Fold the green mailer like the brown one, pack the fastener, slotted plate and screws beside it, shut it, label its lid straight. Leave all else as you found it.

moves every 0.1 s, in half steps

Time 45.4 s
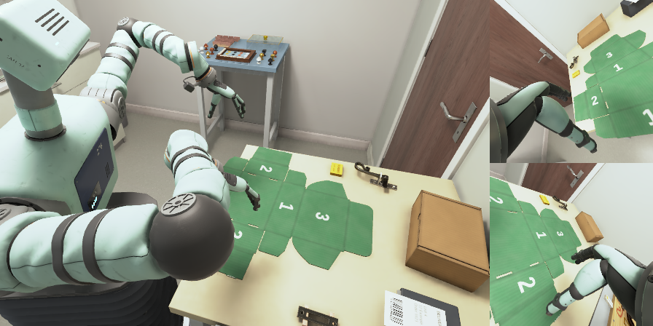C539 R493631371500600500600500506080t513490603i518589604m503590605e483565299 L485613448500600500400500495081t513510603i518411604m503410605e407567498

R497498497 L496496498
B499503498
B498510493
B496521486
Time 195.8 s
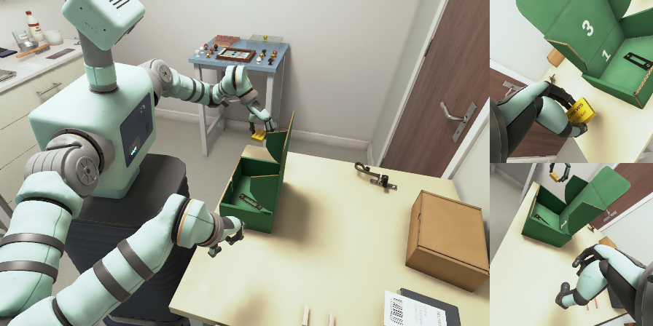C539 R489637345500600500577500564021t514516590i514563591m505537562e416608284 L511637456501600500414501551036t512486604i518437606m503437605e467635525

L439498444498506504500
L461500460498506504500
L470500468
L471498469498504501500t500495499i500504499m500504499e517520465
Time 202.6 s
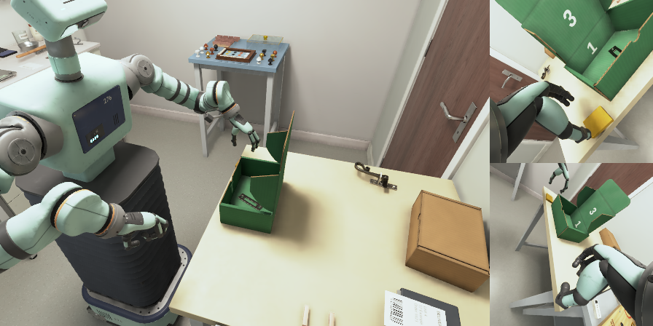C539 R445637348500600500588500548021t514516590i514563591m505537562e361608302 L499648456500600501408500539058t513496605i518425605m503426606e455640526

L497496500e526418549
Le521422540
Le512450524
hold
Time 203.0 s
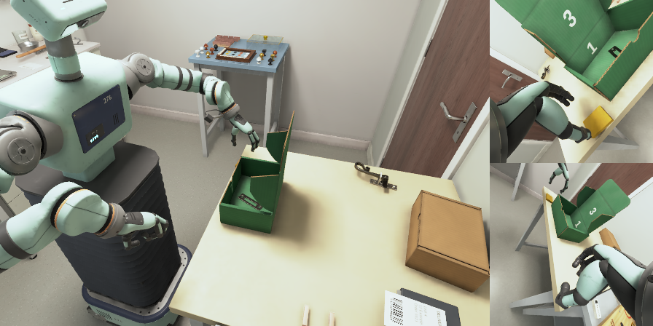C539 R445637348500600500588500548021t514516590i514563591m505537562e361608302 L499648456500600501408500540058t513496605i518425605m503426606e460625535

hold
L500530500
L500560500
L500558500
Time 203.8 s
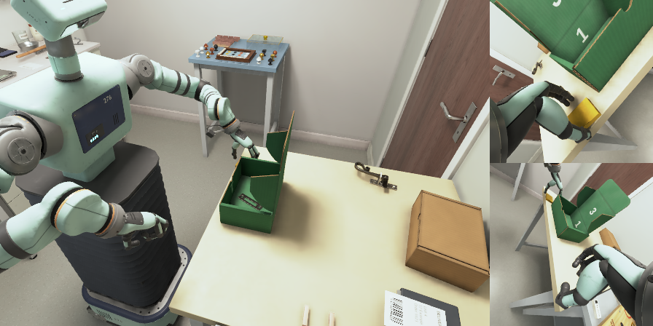C539 R445637348500600500588500548021t514516590i514563591m505537562e361608302 L499663455500600500408500540058t513496605i518425605m503426606e454633534

L498520501
hold
L498502501
L498500501
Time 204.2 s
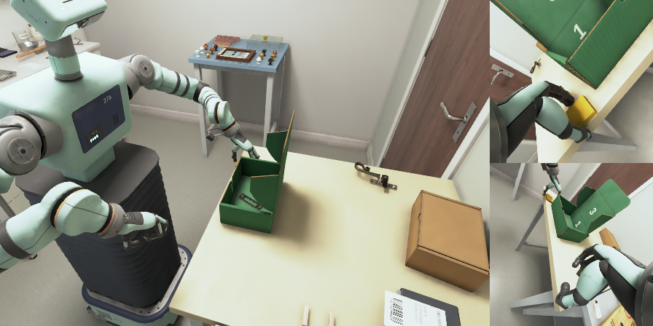C539 R445637348500600500588500548021t514516590i514563591m505537562e362608302 L499666455500600500408500540058t513496605i518425605m503426605e453635534

Lm501499500
Lt500498500i500503500m501503500
L498498501t500496500i500505500m500505500
Lt500496500i500505500m500505500
Lt500496500i500505500m500505500
L498496501t500496500i500505500m500505500
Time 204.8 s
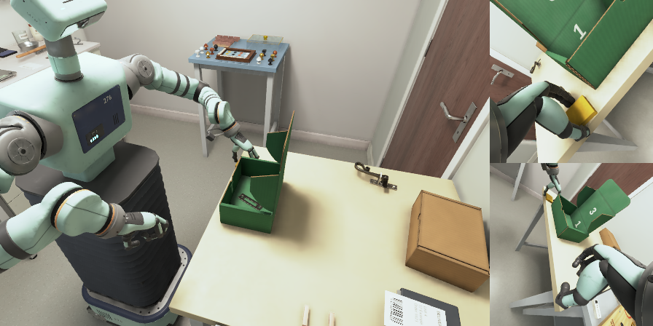C539 R445637348500600500588500548021t514516590i514563591m505537562e362608302 L499666455500600500408500540049t513492605i518430605m503430605e453635534

Lt500496500i500505500m500505500
Lt500496500i500505500m500505500
Lt500496500i500505500m500505500
Lt500496500i500505500m500505500
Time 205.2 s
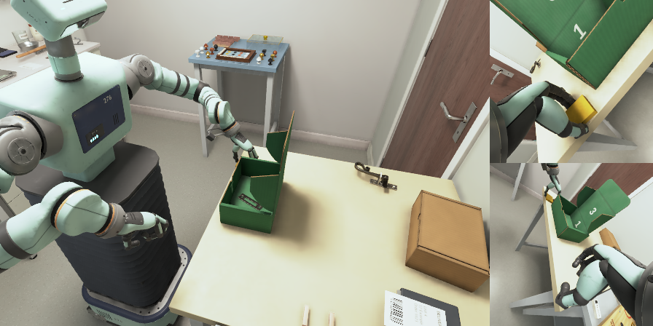C539 R445637348500600500588500548021t514516590i514563591m505537562e362608302 L499666455500600500408500540039t513488605i518436605m503436605e453635534

Lt499500500i500502500m500505500
Lt500498500m500500499
Lt500493499i500503499m500500499
Lt501490498i500505499m500501499
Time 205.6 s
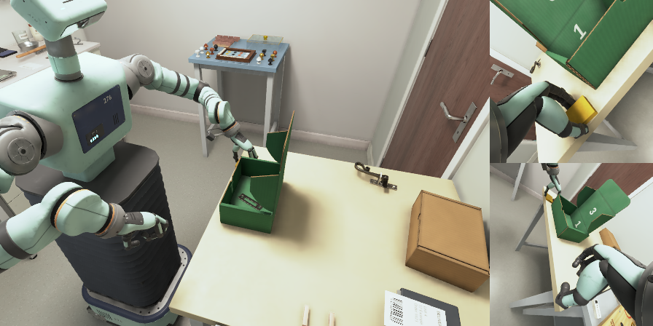C539 R445637348500600500588500548021t514516590i514563591m505537562e362608302 L499666455500600500408500540038t513488605i518438605m503437605e453635534

L498496501
L498482501i499506499m500504500
L501466502t500492499
L504444499
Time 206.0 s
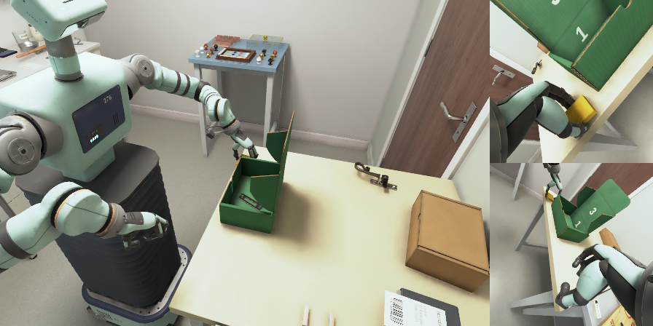C539 R445637348500600500588500548021t514516590i514563591m505537562e362608302 L499664455500600500408500540036t513486604i518438605m503438605e455633534

L504424499
L506412498
L507410489
L506426464500504500500
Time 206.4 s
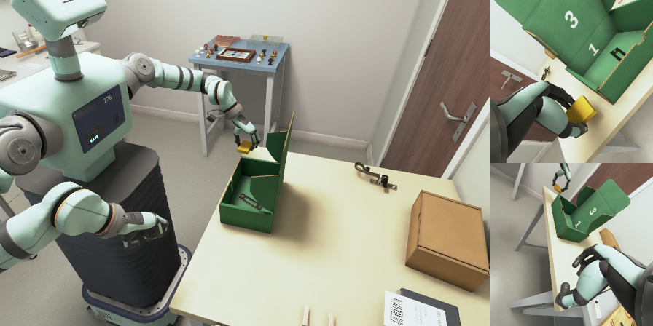C539 R445637348500600500588500548021t514516590i514563591m505537562e362608302 L501648455500600500408500540036t513486604i517438605m503438605e462623533

L504446436500508500500
L498468418500512500500e548500423
L495486410500512500500
L492494407500512500500
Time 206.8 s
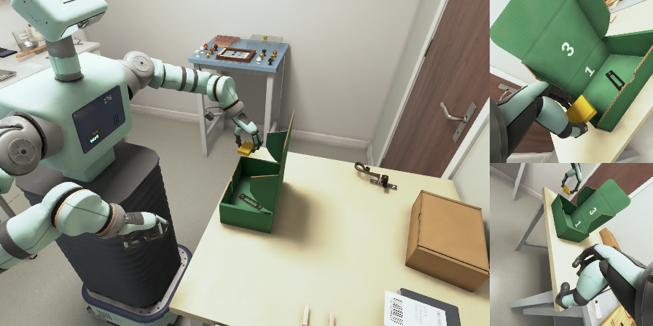C539 R445637348500600500588500548021t514516590i514563591m505537562e362608302 L502638437500600501411500546036t513486604i517438605m503438605e473621517

L488494408497512500500
L486496409497512500500
L485498411499512498500
L486500409499512498500e507510415
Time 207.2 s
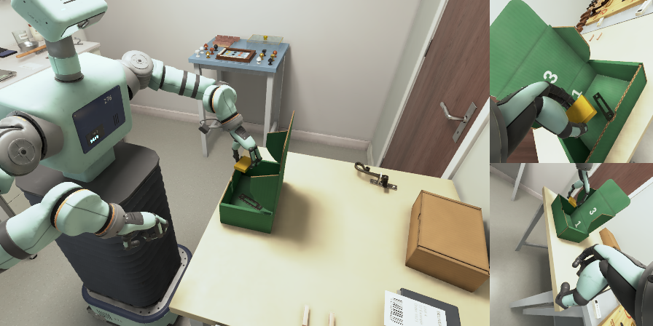C539 R445637348500600500588500548021t514516590i514563591m505537562e361608302 L499638417500600501416500554036t513486604i517438605m503438605e478620499

L488504411497512500500e500512416
L493522420499512498500
L498546436499508498500
L507568462497504500500
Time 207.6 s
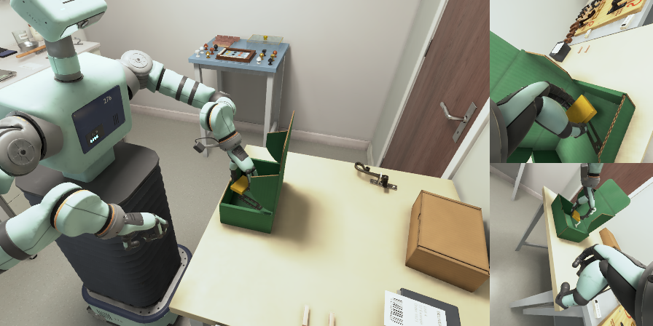C539 R445637347500600500588500548021t514516590i514563591m505537562e361608302 L498643399500600501421499561036t513486604i517438605m503438605e477624483

L514580486
L514572498
L511556501
L507540499
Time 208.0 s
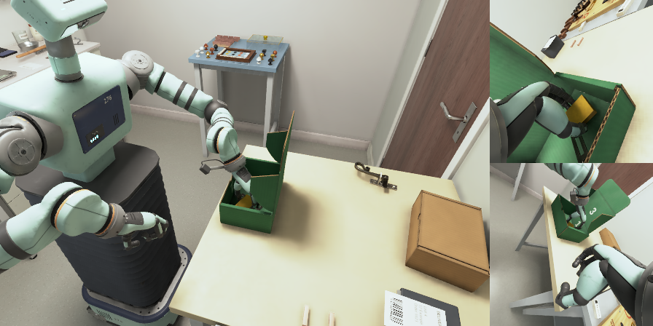C539 R445637348500600500588500548021t514516590i514563591m505537562e361608302 L501659396500600500421500561036t513486604i517438605m503438605e473631483

L506528500
L504522502
L504520502500500500500
L501512502
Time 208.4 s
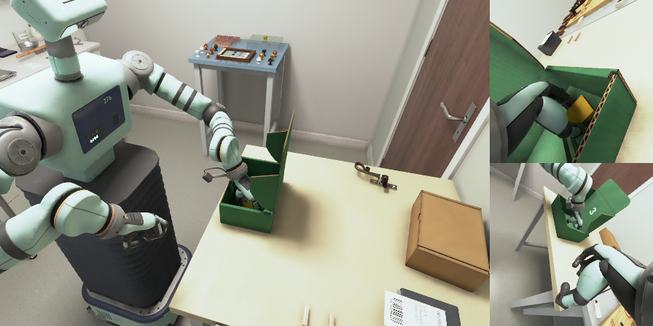C539 R445637348500600500588500548021t514516590i514563591m505537562e361608302 L502665395500600500421500561036t513486604i517438605m503438605e472633483

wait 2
Lt500494499i500504499m500502499
L500498503t500498500i500501500m500501500
Lt500501500i500499500m500499500
Lt500501500i500499500m500498500
Lt500502500i500498500m500498500
Lt500502500i500497500m500497500
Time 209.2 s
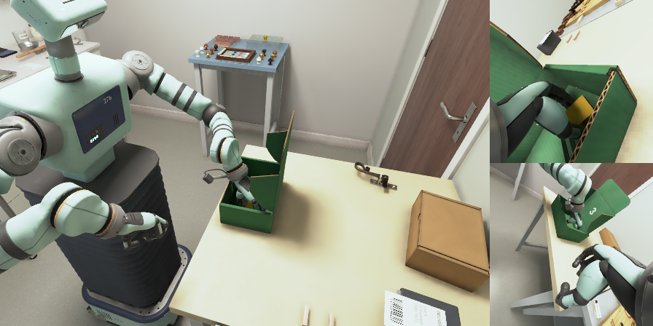C539 R445637348500600500588500548021t514516590i514563591m505537562e361608302 L502665395500600500421500561040t513489604i517436605m503436605e472634483

Lt500505500i500493500m500493500
Lt500505500i500492500m500492500
Lm500493500
hold
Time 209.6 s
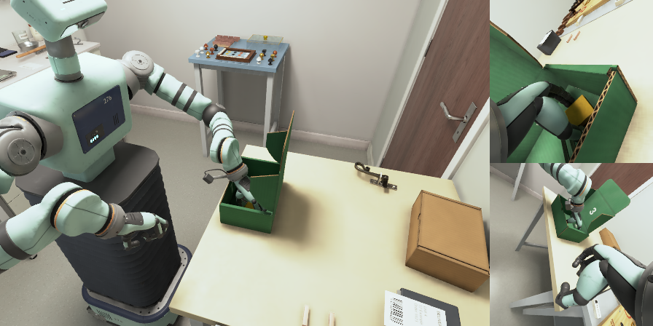C539 R445637348500600500588500548021t514516590i514563591m505537562e361608302 L502665395500600500421500561053t513493604i517428605m503428605e472634483

Lm500499500
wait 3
L497488503
L487444506
L476400512
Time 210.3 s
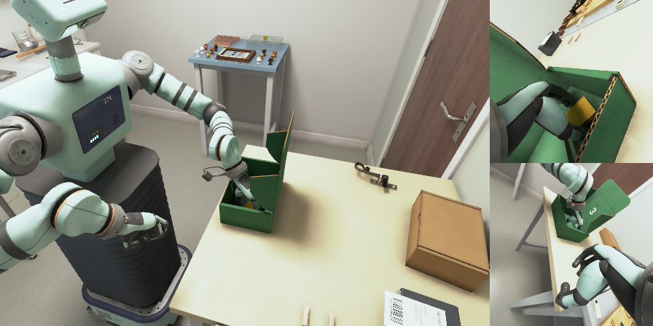C539 R445637348500600500588500548021t514516590i514563591m505537562e361608302 L501661396500600500421500561054t513494604i517428605m503428605e473632483

L476388533500502500500
L481402558500506500500
L494440592502508499500
L506476618502510499500
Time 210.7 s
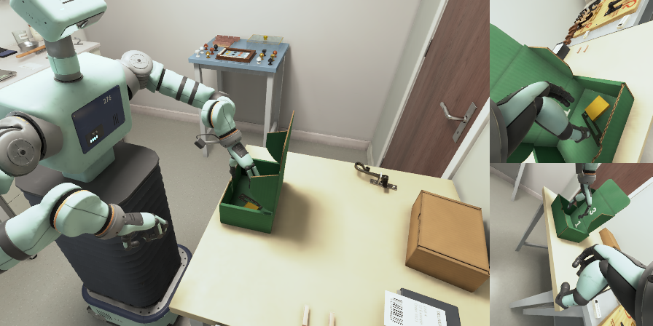C539 R445637347500600500588500548021t514516590i514563591m505537562e361608302 L498642408501600500423501564054t513494604i517428605m503428605e476625493

L509494628502512499500
L510496630503512500500
L510498630503512500500
L509498628502512499500e447494613
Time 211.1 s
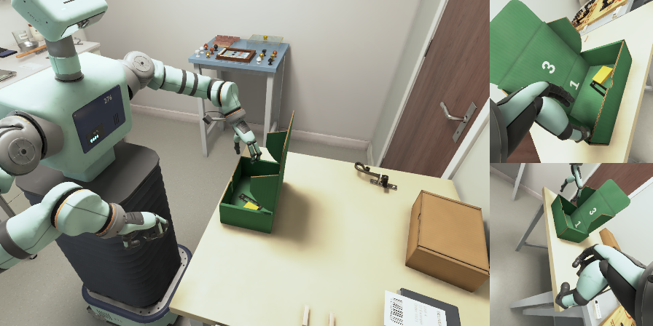C539 R445637348500600500588500548021t514516590i514563591m505537562e361608302 L501641435502600501429501571054t513494604i517428605m503428605e470624520

L509498628503512497500e437490608
L512498629504512499500e432482599
L522496628503512500500e432478587
L532494625502512499500e437478571
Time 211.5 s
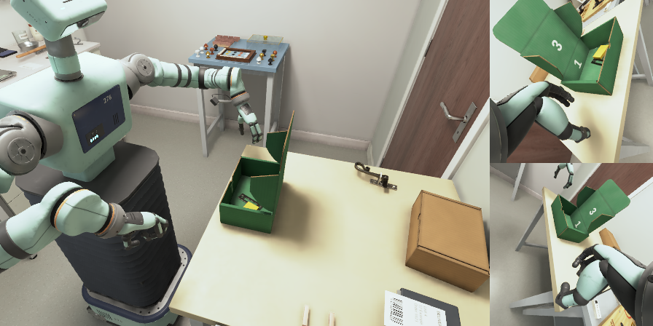C539 R445637348500600500588500548021t514516590i514563591m505537562e361608303 L504641463503600502436501577054t513494604i517428605m503428605e455621542

L544492620503510497500e450484550
L553490615503510497500e466488531
L556490615502512499500e477490519
L556490615503512497500e489490512
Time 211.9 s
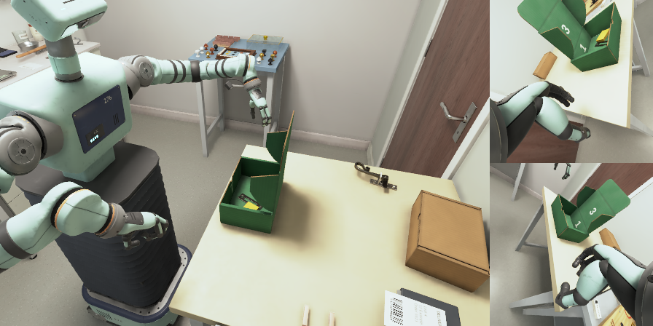C539 R445637348500600500588500548021t514516590i514563591m505537562e362608302 L515640488505600502443501582054t513494604i517428605m503428605e446618550

L554488614503510497500e498492504
L554488614503510497500e510490497
L556488615503512497500e522484489
L556490615503512497500e534480482
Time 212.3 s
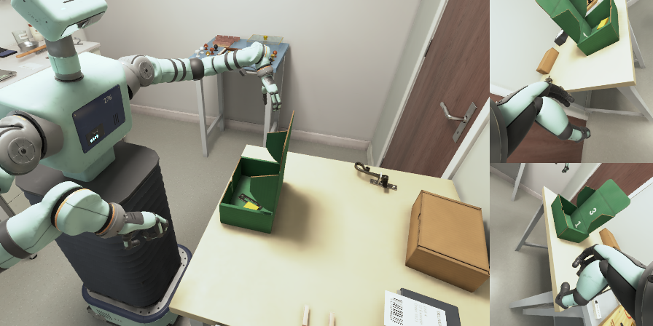C539 R445637348500600500588500548021t514516590i514563591m505537562e362608302 L527638513506600502451501587054t513494604i517428605m503428605e448616550

L556490615503510497500e548474473
L551490606505510496500e555468466
L529492565e539478475
L508494522
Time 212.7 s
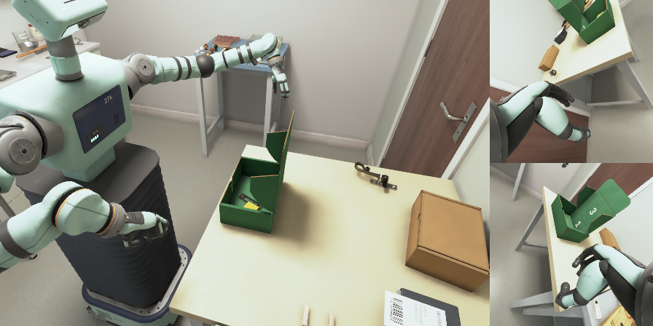C539 R445637348500600500588500548021t514516590i514563591m505537562e362608302 L538637534508600502457501590054t513494604i517428605m503428605e457610544

L498494504503500500500
hold
hold
L499498498
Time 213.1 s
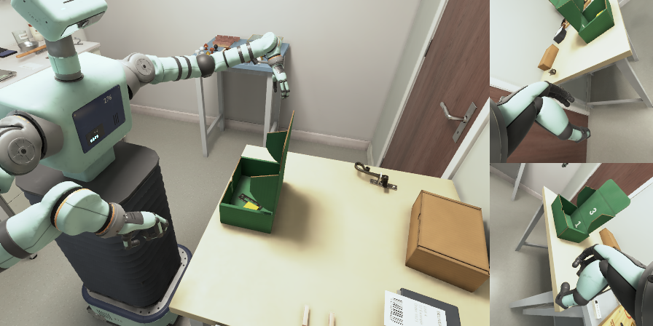C539 R445637348500600500588500548021t514516590i514563591m505537562e361608302 L537636535508600503457500590054t513494604i517428605m503428605e458610544

hold
L497498497
L497498497
hold
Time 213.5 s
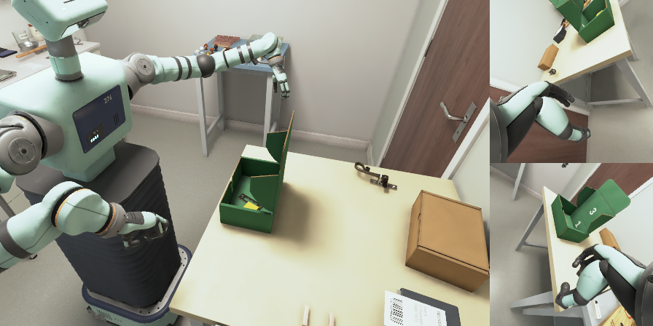C539 R445637348500600500588500548021t514516590i514563591m505537562e361608302 L538636534508600504457500590054t513494604i517428605m503428605e458610544

hold
B500502498
B500506490
B500513480
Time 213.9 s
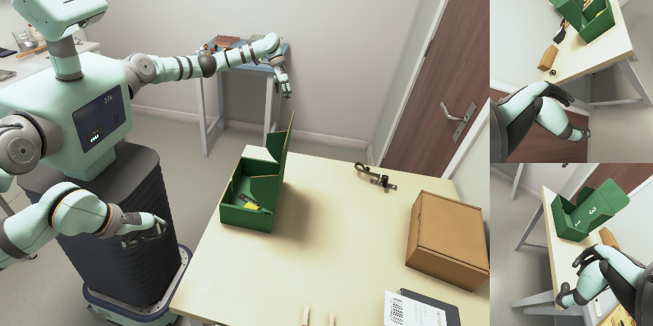C539 R444637348500600500588500547021t514516590i514563591m505537562e360608304 L539636533508600504458500591054t513494604i517428605m503428605e459610544

B501521470
B502528460
B502533450
B502538443
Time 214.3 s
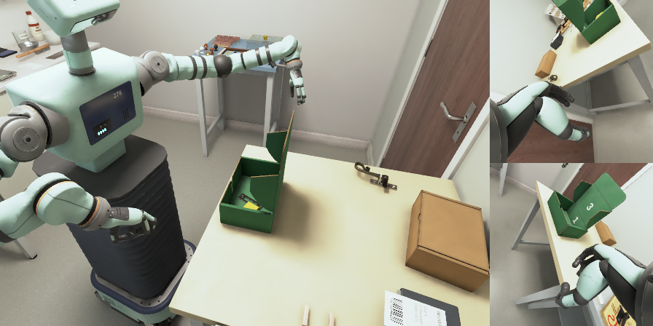C539 R436637351500600500594500534021t514516590i514563591m505537562e349608317 L556637521508600502471500596054t513494604i517428605m503428605e476610543

B503543436
B504547430
B505550426
B505552423
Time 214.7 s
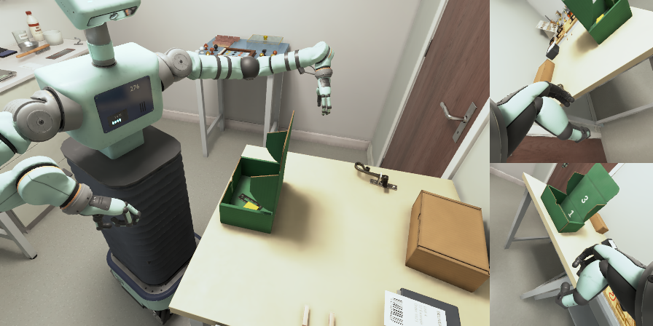C539 R425637359500600500599500513021t514516590i514563591m505537562e333608343 L579636499509600501493500600054t513494604i517428605m503428605e504610538

B505553421
B505552421
B505551423
B504549426
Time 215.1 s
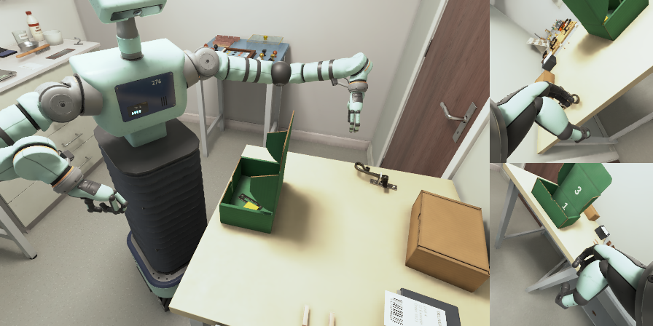C539 R415636370500600500599500489021t514516590i514563591m505537562e321608376 L598637469508600498517500599054t513494604i517428605m503428605e534610524

B504547430
B503543436
B503538443
B502533451
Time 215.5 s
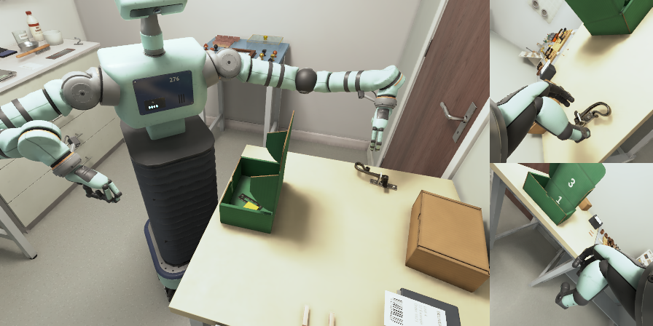C539 R409636380500600500596500471021t514516590i514563591m505537562e318608405 L608637443508600497535500594054t513494604i517428605m503428605e556610508

B502527460
B501520469
B501513480
B500507490
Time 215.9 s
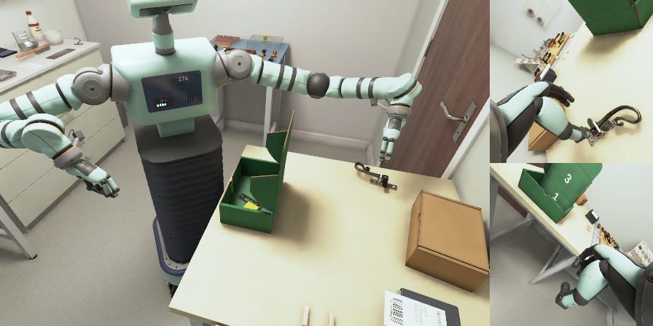C539 R407637384500600500593500463021t514516590i514563591m505537562e319608419 L610637431508600496542500591054t513494604i517428605m503428605e566610498

hold
hold
hold
hold
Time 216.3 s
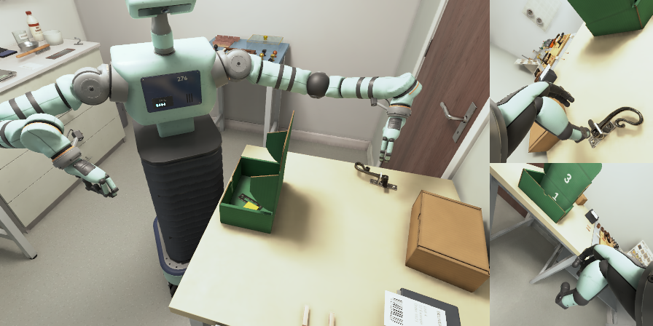C539 R406637384500600500593500463021t514516590i514563591m505537562e319608420 L609636430508600496543500590054t513494604i517428605m503428605e566610498

hold
L501520510500502500500t500495500i500504500m500504500
L501538517t500494500i500505500m500510500
L502526514500502500500t500494500i500505500m500507500
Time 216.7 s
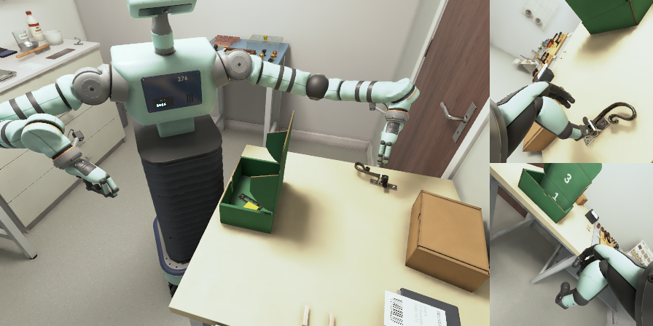C539 R407637384500600500593500463021t514516590i514563591m505537562e319608420 L610642432508600496544500590045t513490604i517432605m503434605e566612499

Lt500495500i500505500m500505500
Lt500496500i500505500m500503500
L496496501t500496500i500505500
Lt500501500i501500500m500501500
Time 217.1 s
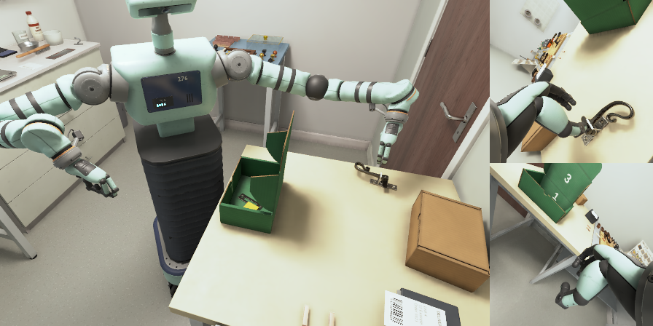C539 R407637384500600500593500463021t514516590i514563591m505537562e319608420 L610642432508600496544500590036t513486604i517437605m503437605e566613499

Lt500491499i500505499m500504499
Lt500499500i500501500m500501500
Lt500494500i500504500m500502500
Lt500501501i500499501m500499501
Lm500499500
hold
L500496503t500501500
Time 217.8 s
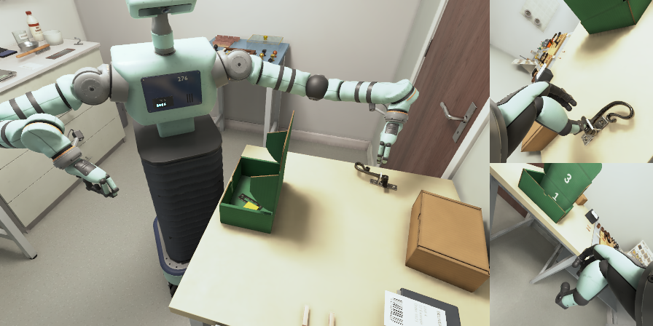C539 R407637384500600500593500463021t514516590i514563591m505537562e319608420 L610642432508600496544500590031t513482605i518439606m503439605e566613500

hold
hold
L496526498500498500500
L496556495500496500500
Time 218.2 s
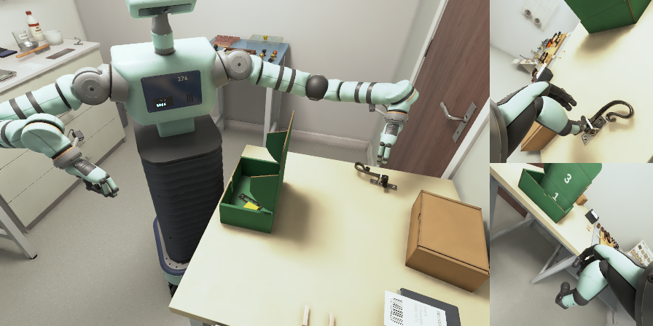C539 R407637384500600500593500463021t514516590i514563591m505537562e319608420 L610643432508600496544500590032t513483605i518439606m503438605e565614499

L496556495
L499542498499498498500
L500530500
L498522501
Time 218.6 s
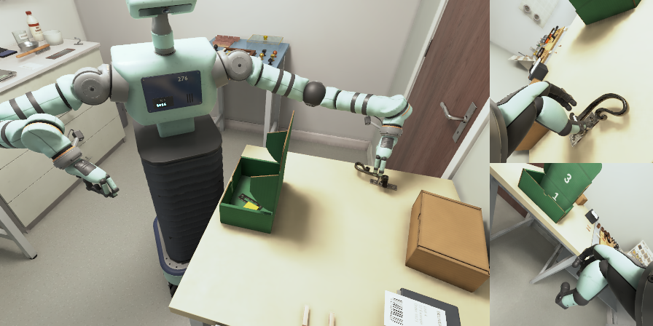C539 R407637384500600500593500463021t514516590i514563591m505537562e319608420 L610655431508600496542500591032t513483605i518439606m503438605e564619499

L498518501
L500516500
L500510500
hold
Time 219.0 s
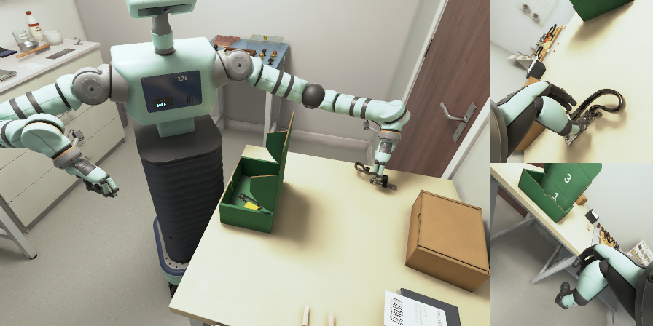C539 R407637384500600500593500463021t514516590i514563591m505537562e319608420 L610659431508600496542500591032t513483605i518439606m503438605e563621498

hold
L497496503
Lt500496500i500504500m500503500
Lt500494500i500506500m500505500
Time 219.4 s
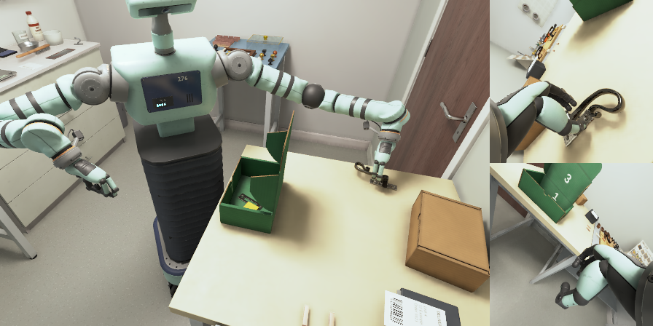C539 R407637384500600500593500463021t514516590i514563591m505537562e319608420 L610660431508600496542500591031t513482605i518439606m503439605e563621498

Li500507500
Lt500495500i500507500m500505500
Lt500495500i500507500m500505500
Li500507500m500505500
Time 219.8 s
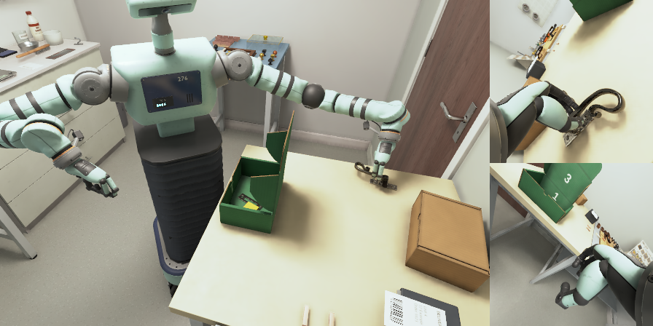C539 R407637384500600500593500463021t514516590i514563591m505537562e319608420 L610660431508600496542500591015t513475605i518449606m503446605e563621498

Lt500495500i500507500m500505500
Lt500495500i500506500m500505500
Lt500495500i500501499m500505500
Lt500499500m500505500
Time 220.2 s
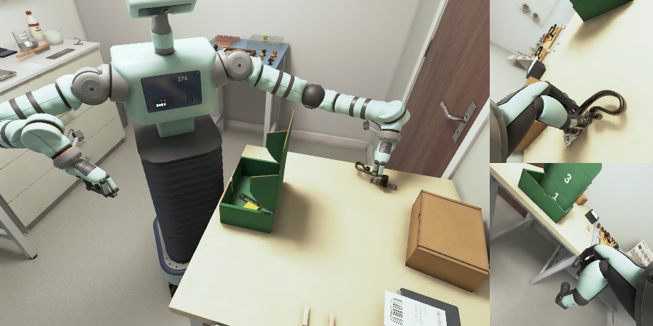C539 R407637384500600500593500463021t514516590i514563591m505537562e319608420 L610659431508600496542500591008t513472605i518452606m503451606e563621498

Lt500491497i500509497m500502499
Lt502477490i499519493m501506496
Lt504465482i498526488m501511494
Lt506462478i498528485m501512493
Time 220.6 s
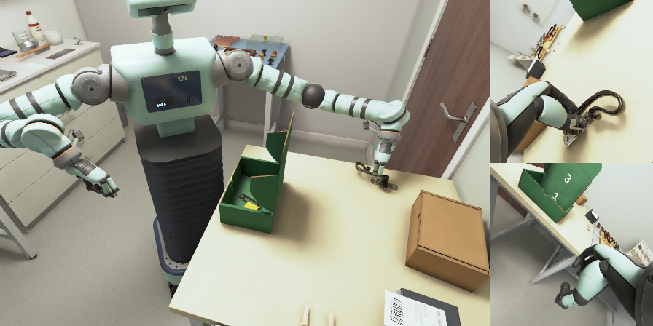C539 R407637384500600500593500463021t514516590i514563591m505537562e319608420 L610660431508600496542500591005t512471605i516455606m504453605e563621498

hold
Lm500511494
hold
hold
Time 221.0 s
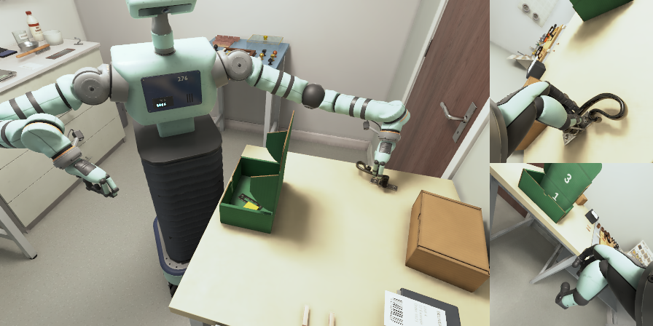C539 R407637384500600500593500463021t514516590i514563591m505537562e319608420 L610660431508600496542500591005t511471605i518455606m503453605e563621498

L498484501
L498468501
L497448500500500500500
L494430502500498500500
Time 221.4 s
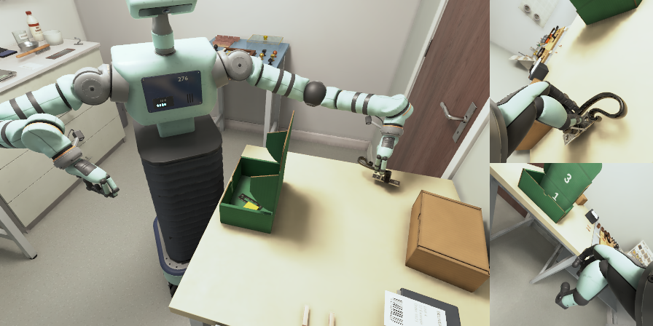C539 R407637384500600500593500463021t514516590i514563591m505537562e319608420 L610652431508600496542500591005t512471605i518455606m502453605e564618499

L485424507500494500500
L473430512500486500500
L465450514500474500500
L460468515500462500500
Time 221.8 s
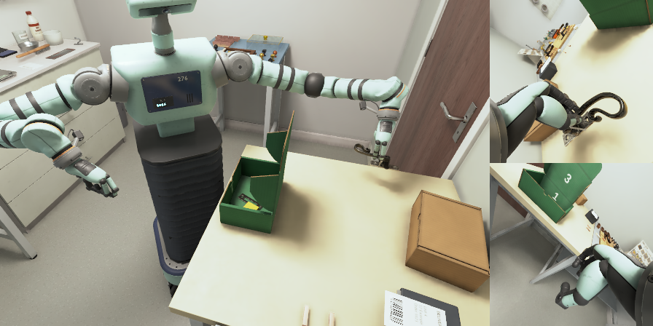C539 R407637384500600500593500463021t514516590i514563591m505537562e319608420 L605640433509600498527500596005t512471605i518455606m502452605e565614508

L453480516500458500500
L449484517498458501500
L446486520498456501500
L446486520500456500500e490486553
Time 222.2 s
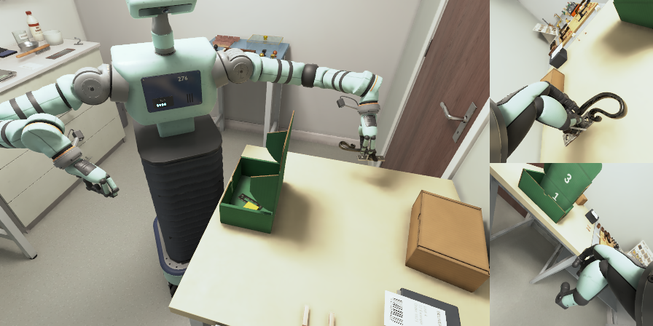C539 R407637384500600500593500463021t514516590i514563591m505537562e319608420 L594638437509600501494500600005t512471605i518455606m502453605e564611524

L446486520498458501500e491486545
L447486518498458501500
L447488518500456500500t508462477
L447486518500456500500
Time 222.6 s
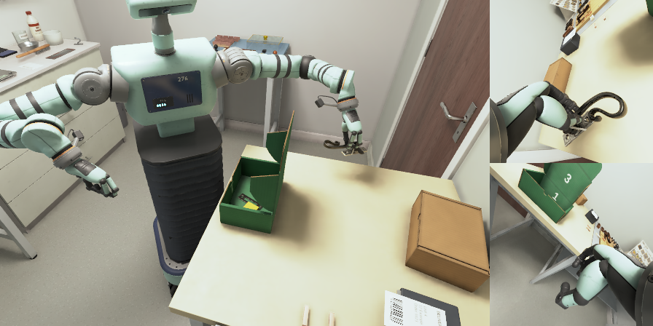C539 R407637384500600500593500463021t514516590i514563591m505537562e319608420 L583636441509600503462501593005t512471605i518455606m502453605e562606533

L447486518498458501500
L450486519498458501500
L455488517501462502500
L460490515501468502500
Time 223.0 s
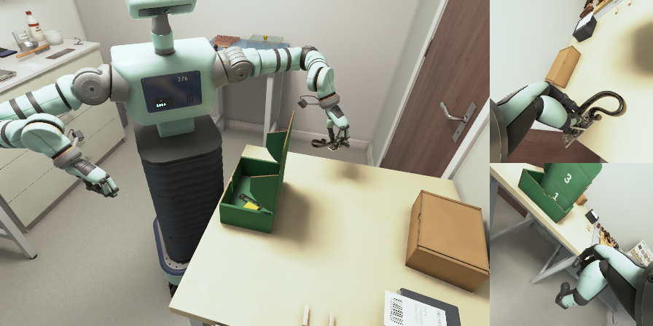C539 R407637384500600500593500463021t514516590i514563591m505537562e319608420 L573634444508600505437501578004t512471605i518455606m502453605e562598535

L477492509500480500500
L491494505
hold
hold
